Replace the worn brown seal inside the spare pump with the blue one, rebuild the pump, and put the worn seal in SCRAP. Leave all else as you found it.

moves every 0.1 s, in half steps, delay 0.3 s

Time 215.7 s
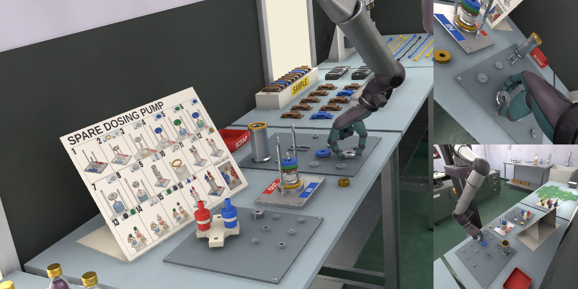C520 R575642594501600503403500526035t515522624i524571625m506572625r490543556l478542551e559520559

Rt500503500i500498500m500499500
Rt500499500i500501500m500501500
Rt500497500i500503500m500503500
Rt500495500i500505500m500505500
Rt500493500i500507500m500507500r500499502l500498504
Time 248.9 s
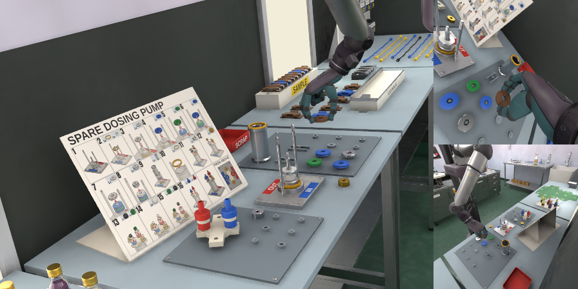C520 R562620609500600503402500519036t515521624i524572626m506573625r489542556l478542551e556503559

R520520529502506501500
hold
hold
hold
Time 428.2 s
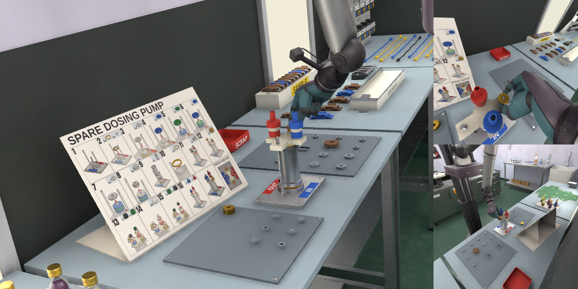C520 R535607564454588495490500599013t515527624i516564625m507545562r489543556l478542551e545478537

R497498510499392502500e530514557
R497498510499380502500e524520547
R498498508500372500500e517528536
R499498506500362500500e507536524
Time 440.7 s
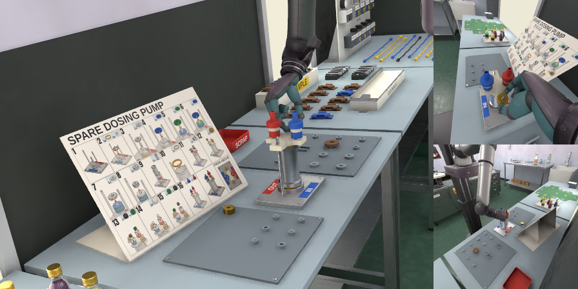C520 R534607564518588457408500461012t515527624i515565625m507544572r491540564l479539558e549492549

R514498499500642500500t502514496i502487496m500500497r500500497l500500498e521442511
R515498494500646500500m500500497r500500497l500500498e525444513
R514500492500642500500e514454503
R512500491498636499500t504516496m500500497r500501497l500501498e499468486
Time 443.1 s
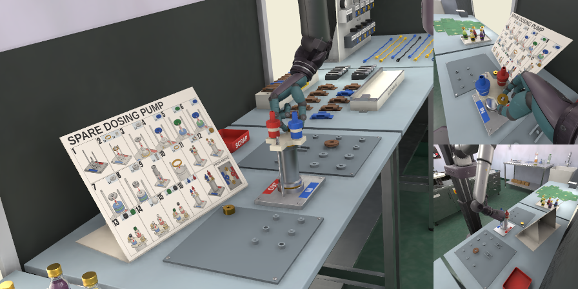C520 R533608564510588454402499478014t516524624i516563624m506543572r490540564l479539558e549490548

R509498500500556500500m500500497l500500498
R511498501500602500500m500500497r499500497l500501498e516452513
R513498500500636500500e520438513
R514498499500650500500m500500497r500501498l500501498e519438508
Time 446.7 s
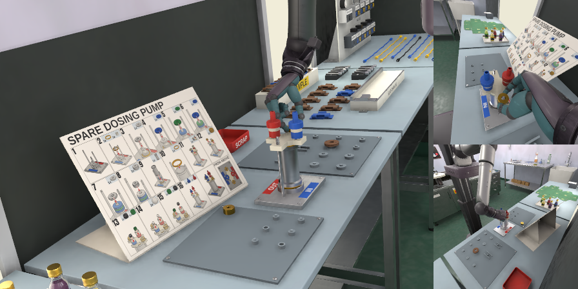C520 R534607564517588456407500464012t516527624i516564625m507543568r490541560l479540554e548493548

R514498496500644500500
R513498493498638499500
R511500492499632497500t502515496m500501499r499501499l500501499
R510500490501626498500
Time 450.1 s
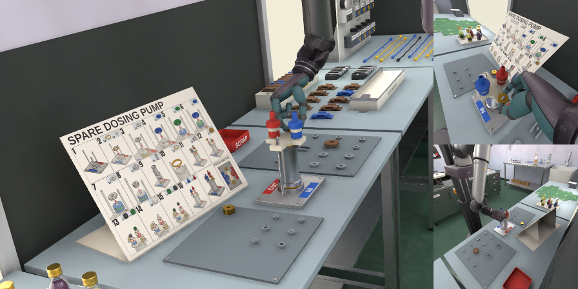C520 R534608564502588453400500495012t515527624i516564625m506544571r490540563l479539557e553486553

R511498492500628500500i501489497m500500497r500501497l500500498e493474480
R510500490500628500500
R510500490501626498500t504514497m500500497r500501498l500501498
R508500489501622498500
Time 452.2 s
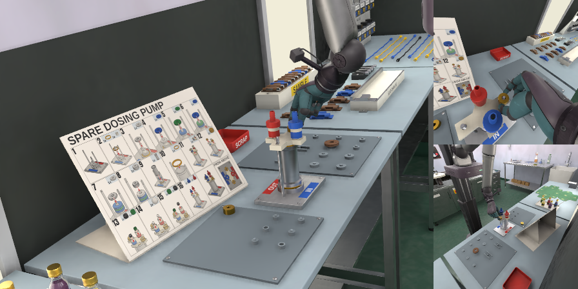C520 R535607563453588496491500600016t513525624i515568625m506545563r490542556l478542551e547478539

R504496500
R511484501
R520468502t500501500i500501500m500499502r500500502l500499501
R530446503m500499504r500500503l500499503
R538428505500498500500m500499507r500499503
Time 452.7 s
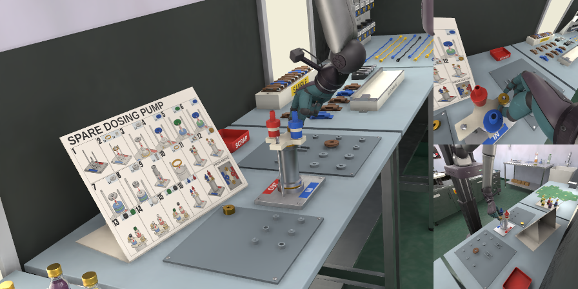C520 R535607563453588496491500600019t514523624i515569625m506545563r490542556l478542551e547478539

R534418505500490496500t500500501m500500506r500497504l501497503
R524420506501480489500t501500501m500500506r500499505l501499505
R497436505503462481500m500500504l501499504
R475454504507448474500r500501503
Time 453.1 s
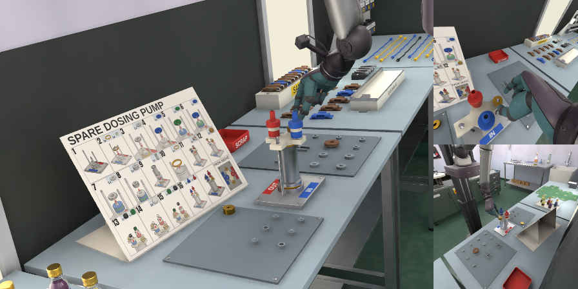C520 R539599564453588496491500600018t514524624i515570625m506543568r490541559l478541554e549471540

R455466503510436469500m500500502r500500502l500500502
R446472503514430466500r500500502
R444474502517428468500
R444476499521428470500
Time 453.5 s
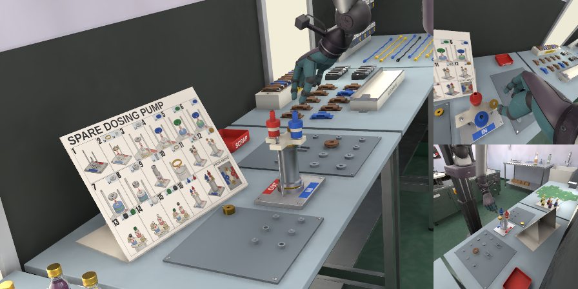C520 R538589564467594488466500594018t515524625i515570625m507543573r490540565l479539558e556455536

R444478494524428472500
R440482485527428476500
R433488464527428480500e483494452
R428496440525428484500e476502444
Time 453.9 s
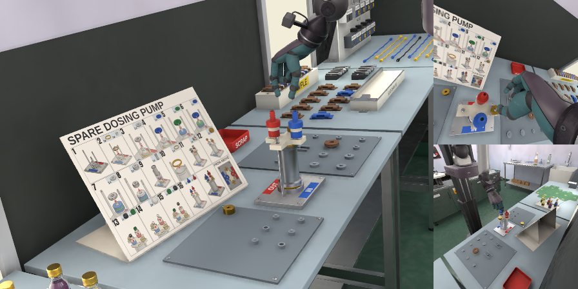C520 R529585564489599490432500573018t515524625i515570625m507543574r490540566l478539559e558449531

R422504414522432489500e469510435
R416510395517434493500e468516433
R415514381514438496500
R415518376513440498500
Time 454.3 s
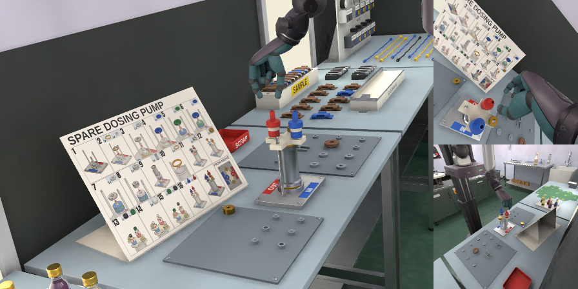C520 R518584557501600502409500540018t515524625i515570625m507543574r490540566l478539559e555449523

R417530380512440500500
R421548386512442500500
R432578408511450501500
R446604432508458502500
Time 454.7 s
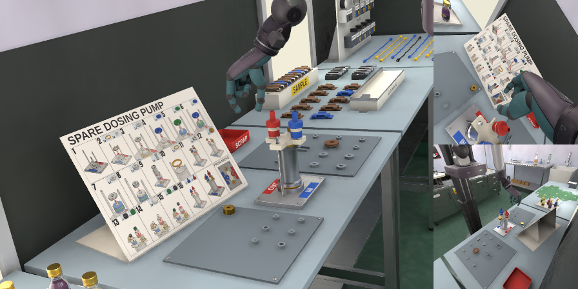C520 R504587538501599510400500507018t515524625i515570625m507543574r490540566l478539559e550452512

R464628462504470502500
R476638485501480503500e446638498
R488640498499488502500e457638504
R492630502501490503500
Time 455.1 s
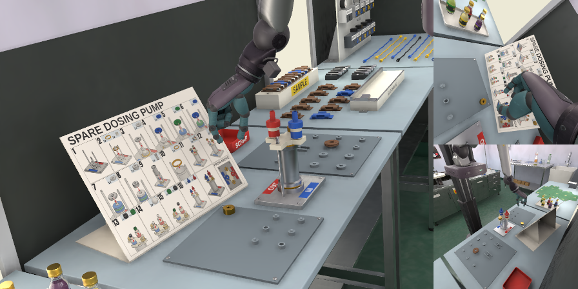C520 R493602526498599515402501482018t515524625i515570625m507543574r490540566l478539559e541467507

R495606504
R497576505
R500544504500498500500
hold
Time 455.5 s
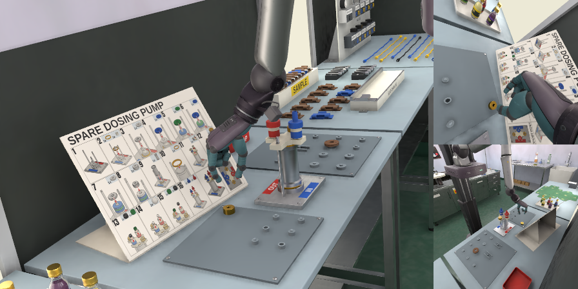C520 R491624526496599515403500475018t515524625i515570625m507543574r490540566l478539559e535488508

R502508501
hold
hold
hold
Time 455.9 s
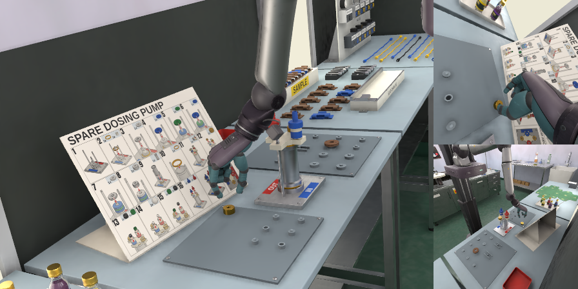C520 R491629526496599515403500474018t515524625i515570625m507543574r490540566l478539559e535493509

hold
hold
R504496502
hold
hold
R504498502
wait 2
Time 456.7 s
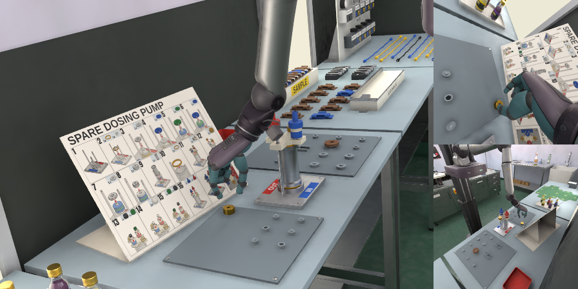C520 R491629526496599515403500475018t515524625i515570625m507543574r490540566l478539559e535493509

R502512505511500504500t500498500i500502500
R500526509523500508500
R499540511535500510500i500501500
R500546513543500512500
R499546515545500513500
R499542515542498511500
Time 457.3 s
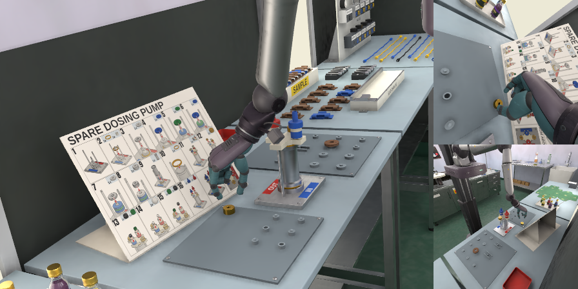C520 R491632527494597522403500475021t515522625i515572625m507543574r490540566l478539559e534499501

R497534514529498509500
R500526513518500505500t500507500i500495500
R500520513
R500518512t500506500i500494500
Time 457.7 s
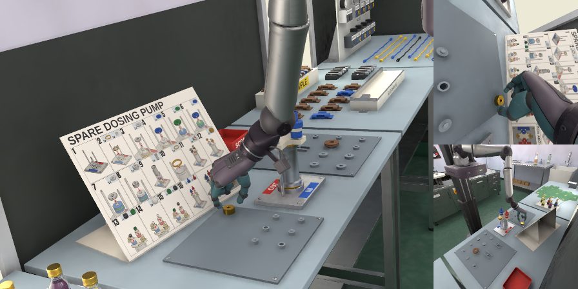C520 R490638530489590541403500474021t515522625i515572625m507543574r490540566l478539559e535510486

R501512507502500501500t500503499i500497499
Rt501508498i501492498m500500498r500500498l501500499
Rt502513496i502488496m500500497r500500497l501500497
Rt502514496i502487496m500500497
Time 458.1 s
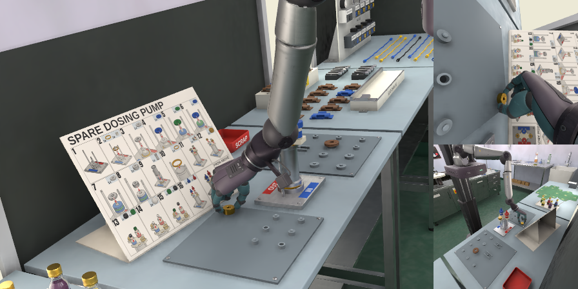C520 R489643532487587548403500474013t515528625i515567626m507543574r490540566l478539559e537518482

Rt502514496m500500497r500500497l501500497
Ri502487497m500500497r500500497
Rm500500497l500500498
Rm500500497r500500497l500500498
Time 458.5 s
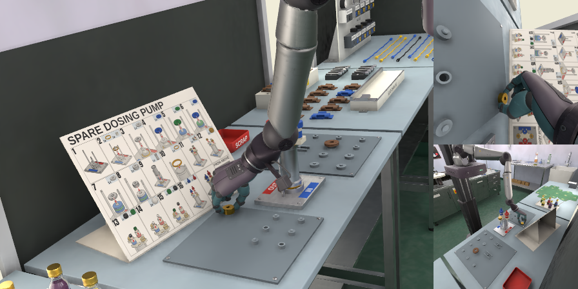C520 R489643533487587548403500474011t514529624i515566625m507543571r490540563l479539556e537518482

R504498502
R504490502t503514496m500500497r500501497l500501498
R504474502
R502454501t501511497i501489497m500500497l500501498
R502430496t500506498i500493498m500501498r499501499l500501499
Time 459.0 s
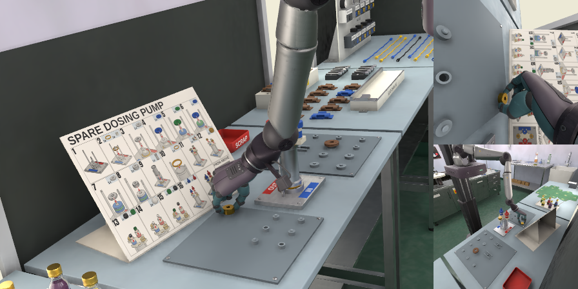C520 R489643533487587548403500474011t515529624i515566625m507543567r491540559l479539553e537518482

R504410493500498500500t500505499i500495499
R504390489500496500500t500507498i501493498r499502500
R503376486500494500500t500509498i501492498r500501499e504382484
R509366487500492500500t501511498i502490498r500501499l500501500e510374490
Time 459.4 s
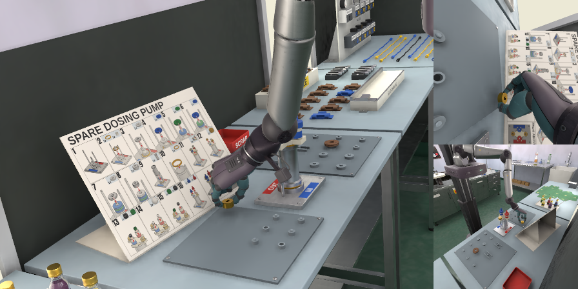C520 R489636533487587548403500474012t516528624i515566625m507544563r490541557l479541552e536509481

R518364492500492500500t501512497i502489497e517370493
R542376502500492500500t501513497i502487497e520378504
R571398516500490500500t501513496i502486496e519400515
R599428531500488500500e512432525
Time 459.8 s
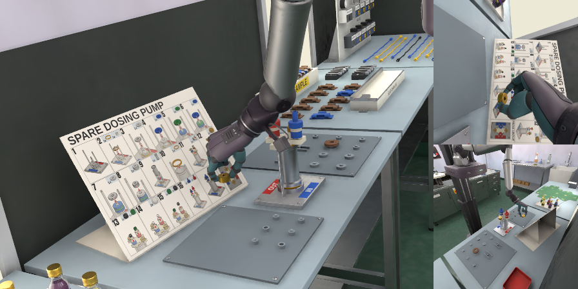C520 R489616530485586548404500471011t515529624i515566625m507544563r490543556l478542551e537489479

R617458544498486499500m500501499e500466537
R622480548498488499500l500500499e492494544
R618492546498488499500
R602496539500490500500
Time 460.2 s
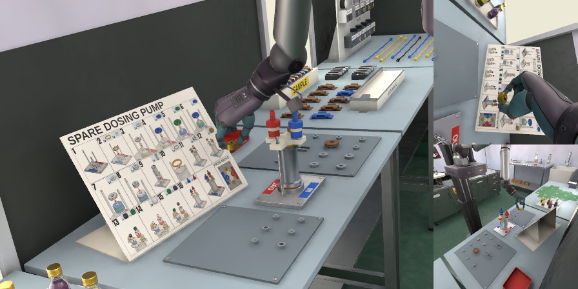C520 R500600533482586547406500465011t516529624i515566625m507544563r490543556l478542551e540476482

R579498530500492500500
R553498520
R532498513
R515498506
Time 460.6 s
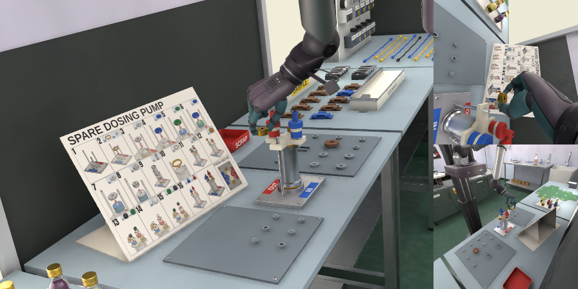C520 R516599539480587546408500460012t516529624i515566625m507545562r490543556l478542551e538477487

hold
hold
hold
R505510503
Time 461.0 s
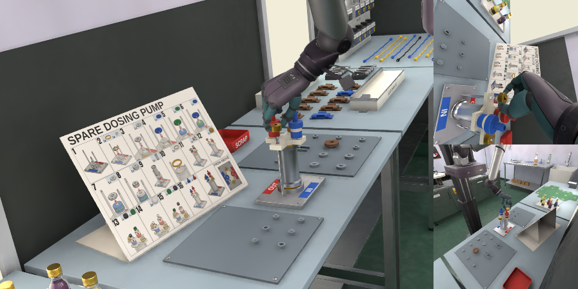C520 R523599542479587545409500458012t516529624i515566625m507545562r490543556l478542550e537479490

R505522503
R505526503
R504522502
R504516500
R504512500
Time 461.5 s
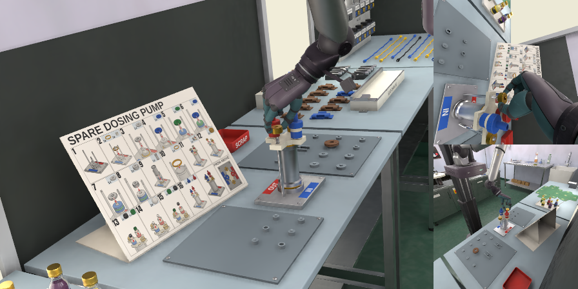C520 R523601542479587545409500458012t516529624i515566625m507545562r490543556l478542550e537481491

hold
R504504502
hold
hold
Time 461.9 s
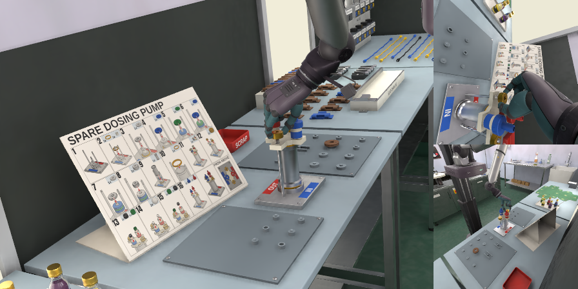C520 R523604542479587545409500458011t516529624i515566625m507545562r490543556l478542550e536484492

hold
R504504502t500512497
R504508502
R504512502
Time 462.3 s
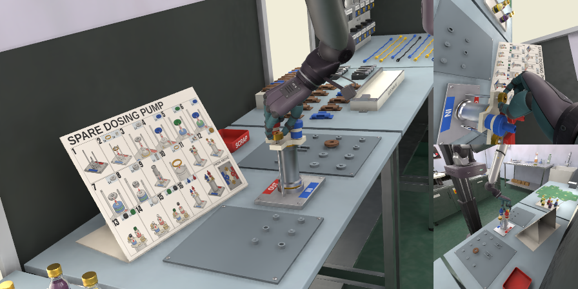C520 R523604542479587545409500458011t516529624i515566625m507545562r490543556l478542550e536484492

R502512501
R503510499500508500500
R501506498500524500500
R496502498500562500500e512482440
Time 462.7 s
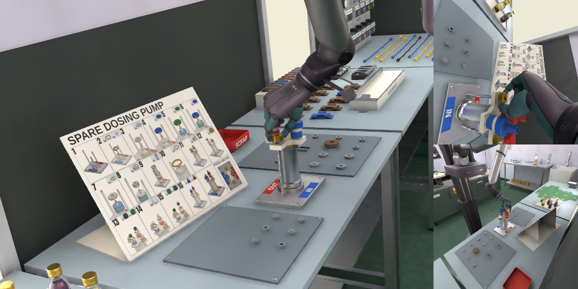C520 R523606542479587545409500458011t515529624i515566625m507545562r490543556l478542550e536486492

R493502501501600498500e530494366
R491500500502620501500e544504332
R492500502502624501500e554524327
R495500504501620503500
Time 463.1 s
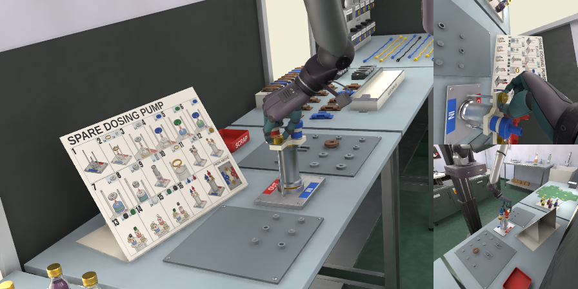C520 R523606542492587549401500483011t515529624i516566625m507545562r490543556l478542550e537484484

R497502505499610502500
R496504500496600503500e602666330
R488502489495590504500t499513497e592670377
R484498487498598504500t502512497e549628447
